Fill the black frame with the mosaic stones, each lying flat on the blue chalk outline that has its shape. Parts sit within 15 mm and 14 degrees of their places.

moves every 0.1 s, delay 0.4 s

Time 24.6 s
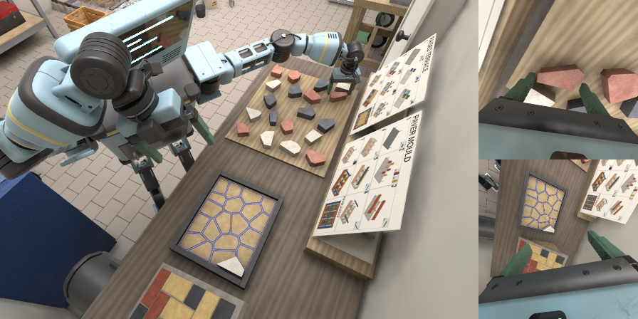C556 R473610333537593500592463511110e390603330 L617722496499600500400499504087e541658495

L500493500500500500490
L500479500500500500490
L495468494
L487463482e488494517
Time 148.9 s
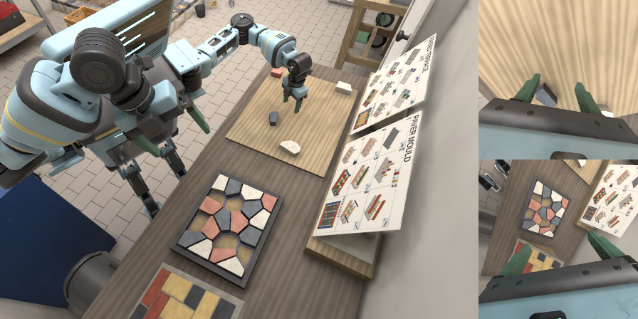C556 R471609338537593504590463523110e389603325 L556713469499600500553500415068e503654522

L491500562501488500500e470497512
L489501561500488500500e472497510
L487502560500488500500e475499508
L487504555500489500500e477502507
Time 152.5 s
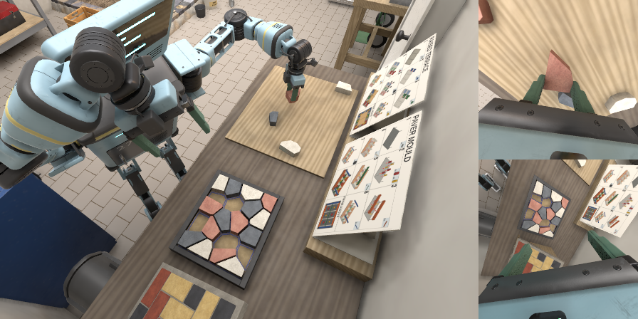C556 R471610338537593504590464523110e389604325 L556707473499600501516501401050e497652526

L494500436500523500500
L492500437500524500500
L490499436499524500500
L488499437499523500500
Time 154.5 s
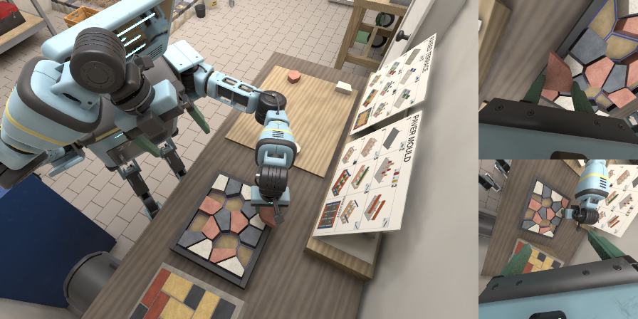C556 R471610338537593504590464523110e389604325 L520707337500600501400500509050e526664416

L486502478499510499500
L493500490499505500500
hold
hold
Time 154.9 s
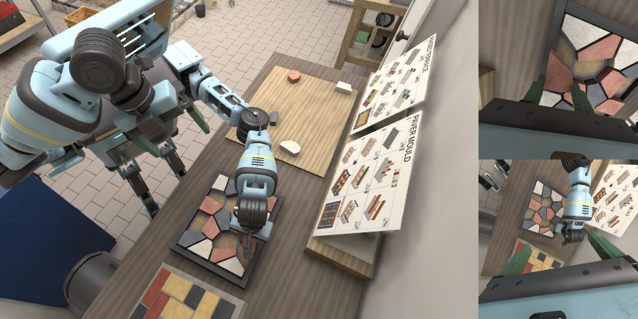C556 R471610338537593504590463523110e389604325 L506709316501600501409500541050e507662392

L501499500
hold
hold
L500504499
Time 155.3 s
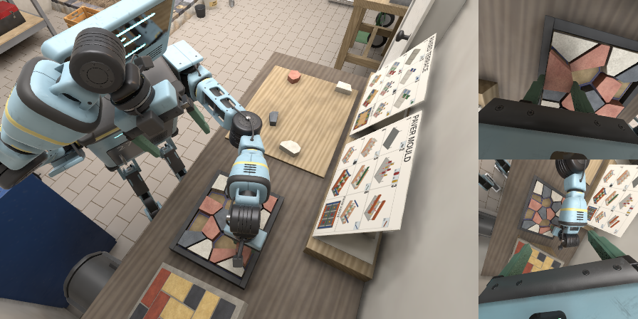C556 R471610338537593504590463523110e389604325 L504709313501600501411500545050e505662390

L500509499
L500520499
L501526500
L501521501
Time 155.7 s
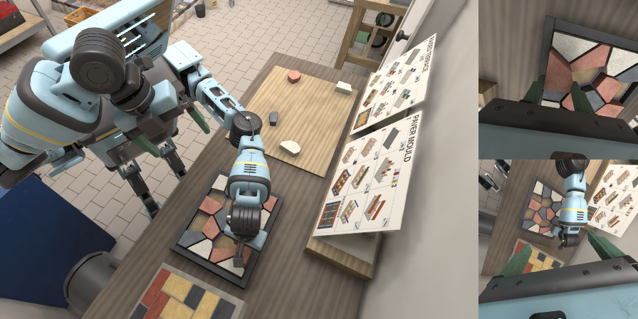C556 R471610338537593504590463523110e389604325 L504709313501600501411500545050e505662390

L500510500
hold
hold
L500499500
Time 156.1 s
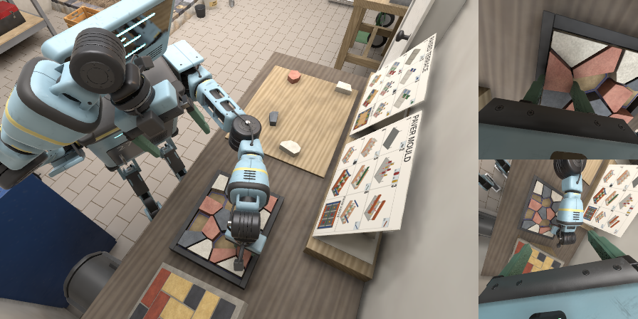C556 R471610338537593504590463523110e389604325 L504718313501600501411500545050e504666390

hold
L500500500500500500510
L500500500500500500506
hold
hold
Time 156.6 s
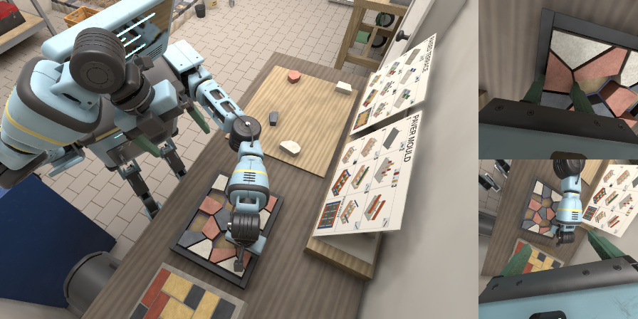C556 R471610338537593504590463523110e389604325 L504720313501600501411500545050e504667390

L500498500
L501488502500499500500
L502479507500497500500
L505481523500490500500
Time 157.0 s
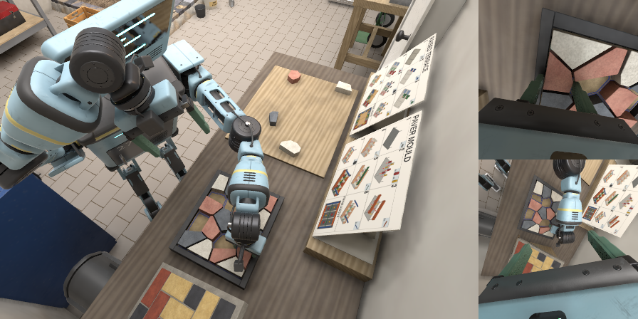C556 R471610338537593504590463523110e389604325 L504720313501600501411500545056e504667390

L508490540500484500527
L513497553500480501500
L514499558500478501500
L513500561501477501500
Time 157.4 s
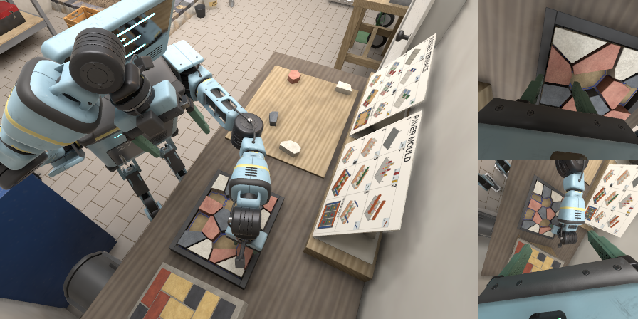C556 R471610338537593504590463523110e389604325 L505713317501600500408501539056e509665394

L513500561501476501500
L513500561501476500500e523501558
L513501562501476500500e518500559
L514501562501476501500e513500560
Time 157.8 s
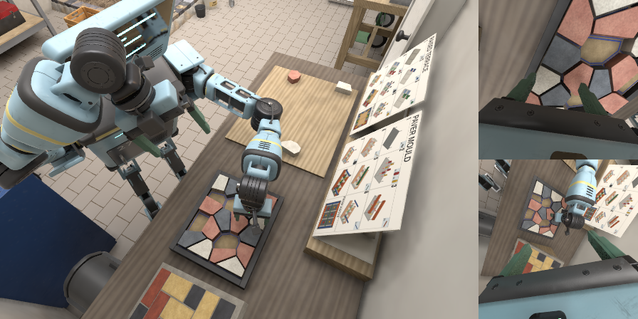C556 R471610338537593504590463523110e389604325 L511712341500600500400500508083e526668416

L514501562501477501500e508499561
L513500561501477500500e504496563
L513500561501476500500
L513501561500476501500
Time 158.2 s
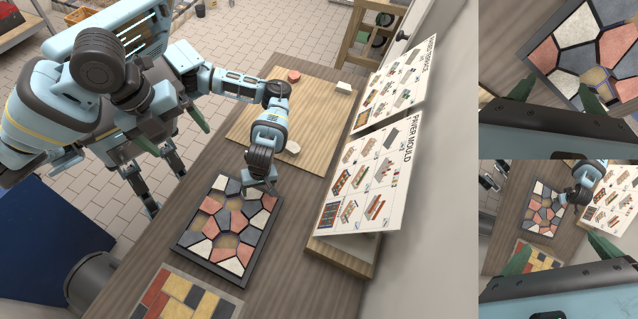C556 R471610338537593504590463523110e389604325 L517712368500600500404500472083e535669442

L514500561500476501500
L514500561501477500500
L514500561501477500500
L513500560501477500500
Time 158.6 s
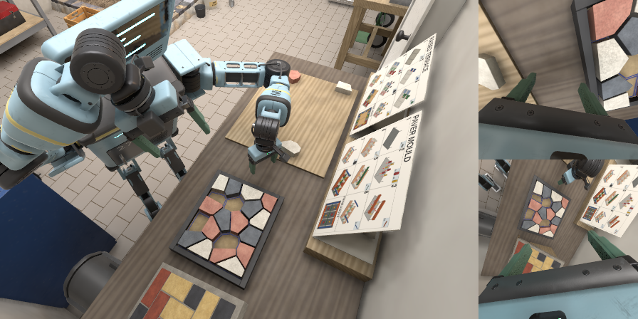C556 R471610338537593504590463523110e389604325 L523712394500600500420500440083e534666471

L513500560501477500500
L513501560500477500500
L514502560500477500500e458484547
L513504556500479500500e460486537
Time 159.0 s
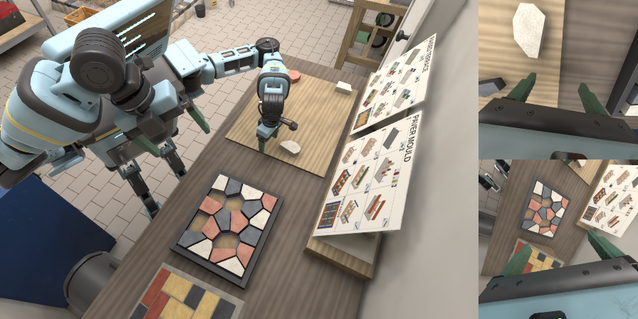C556 R471610338537593504590463523110e389604325 L529712421500600500446500416083e524661498

L511506549500481500500e465488528
L508505538501485500500
L506502526501490500500
L504502514501495500500
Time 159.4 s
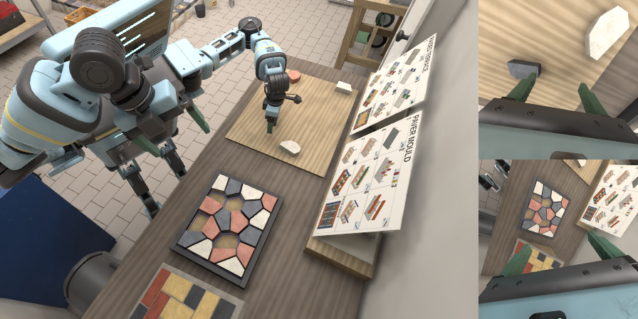C556 R471609339537593504590463523110e389604325 L534713444500600500474500403083e511654514

hold
L500500500500500500500
hold
L500501500
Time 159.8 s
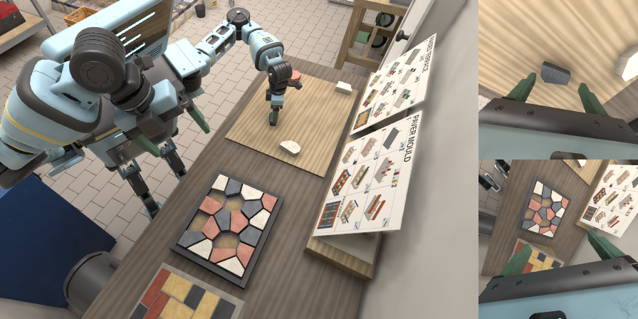C556 R471610338537593504590463523110e389604325 L538715459499600501494501400083e498650524

L501511500
L501523500
L500520500
L500510500500500500469
hold
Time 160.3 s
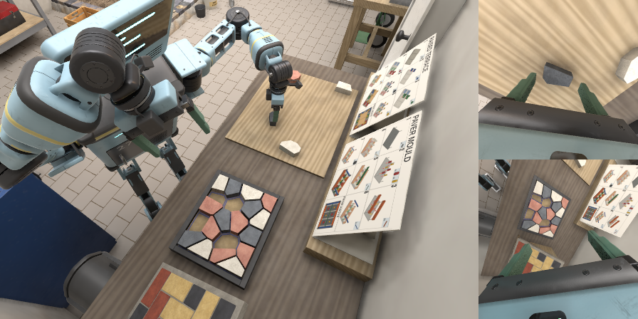C556 R471610338537593504590463523110e389604325 L538716459500600500494500400083e498650524

hold
L500500500
L500499500500500500490
L500488500500501500490
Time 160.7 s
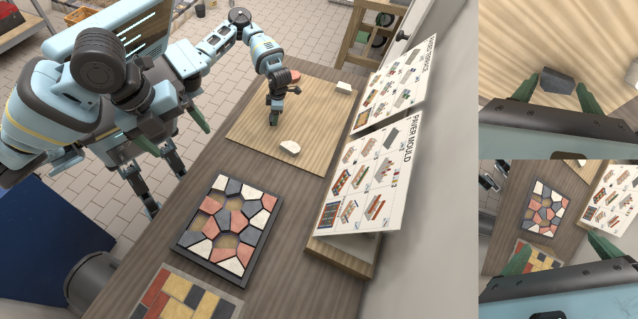C556 R471610338537593504590463523110e389604325 L538723459499600501494501400065e500650523

L499475498500503500500
L496467487500510500500e504505498
L492466474500518500500
L487476460500524500500
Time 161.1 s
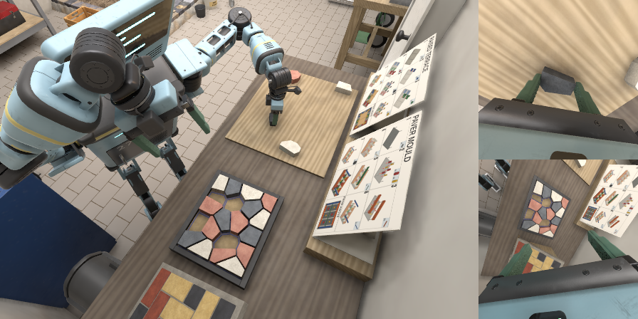C556 R471610338537593504590463523110e389604325 L538721459499600501494501400065e499650524

L482488448500526500500
L478496443500527500500
L476500443500527501500
L475501445500527501500
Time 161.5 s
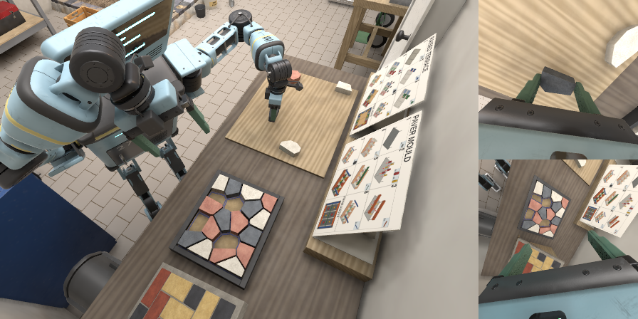C556 R471610339537593504590463523110e389604325 L536708451500600501475500403065e502651522

L473500445500527500500
L472499446499526500500e530515441
L470499447499526500500e525512439
L469500448500526500500e520511435
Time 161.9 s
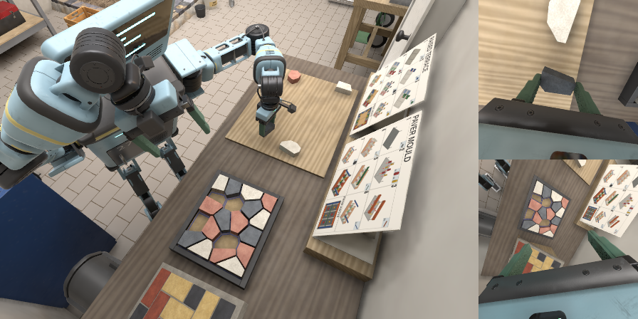C556 R471610338537593504590464523110e389604325 L524707424499600501434501425065e523659500

L467500449500527500500e514511432
L465499450499527500500e507508433
L463500451500527500500e502507433
L462501452500527501500e496505435
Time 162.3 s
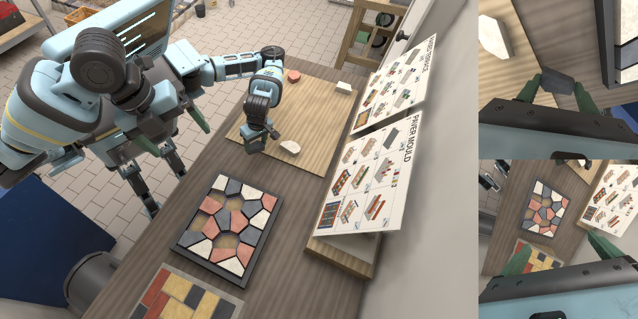C556 R471610338536593504590464523110e389604325 L511707401500600501410501457065e534665473

L461502453500526501500e492495439
L463503458499524500500e488491445
L466505463499522500500e486497453
L474505472499517500500
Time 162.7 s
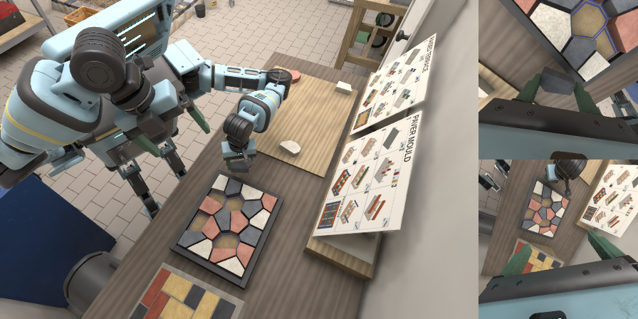C556 R471610338536593504590464523110e389604325 L495707379500600502400500498065e535668443

L482502482500512500500
L490501491500506500500
hold
hold
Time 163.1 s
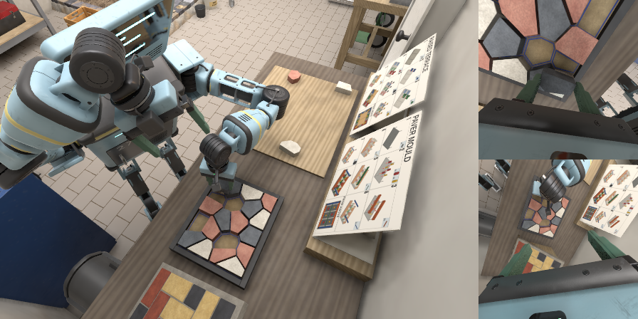C556 R471610338537593504590463523110e389603325 L481709363501600501405501530065e529667422

hold
L500499500
hold
L500501500
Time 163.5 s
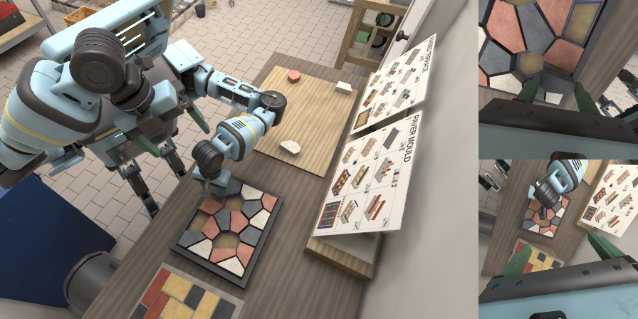C556 R471610338537593504590463523110e389603325 L478710361501600501406501535065e527667418

L501505500
L501512500
L501523499
L500526500
L500516500
L500506500
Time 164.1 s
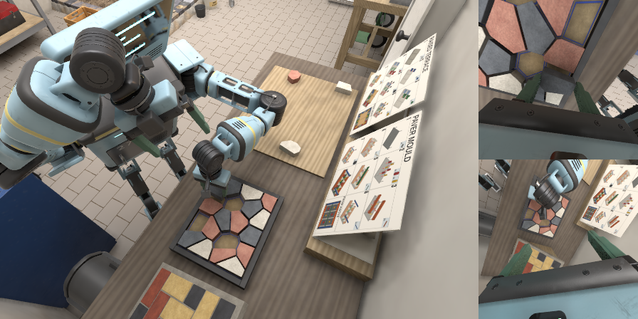C556 R471610338537593504590463523110e389603325 L478711361501600501406501535065e527668419

hold
hold
L500500500
hold
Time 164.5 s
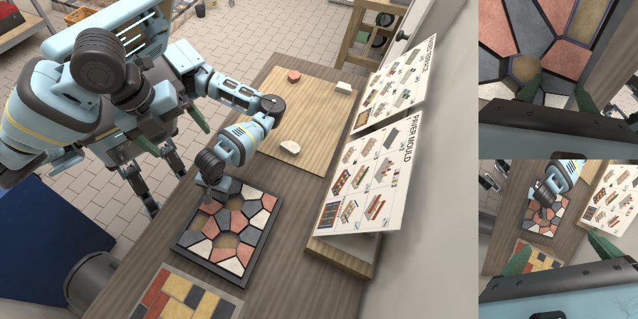C556 R471610338537593504590463523110e389603325 L479719361501600501406501535065e527672420

L500500500500500500510
L500500500500499500506
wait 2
L500495501
L502484502500501500500
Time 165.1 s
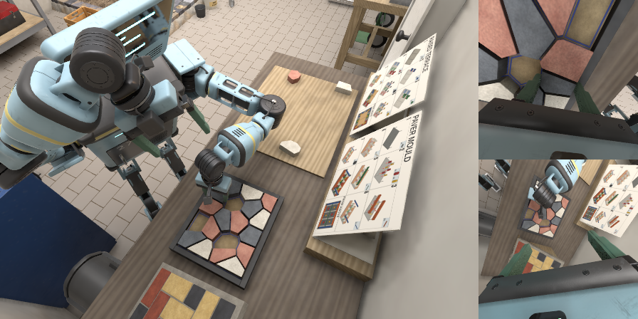C556 R471610338537593504590463523110e389603325 L479720361501600501406501535070e527672420

L510479508
L524484519500503500500
L537492529500504500533
L544497534500504500500
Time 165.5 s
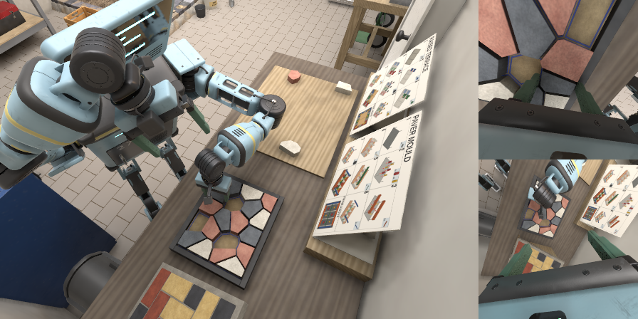C556 R471610338537593504590463523110e389603325 L479719361501600501406501534071e527672420

L546499536500504500500
L546500536500504500500e508494557
L546500536500505500500e504493556
L547500536500505500500e499494552
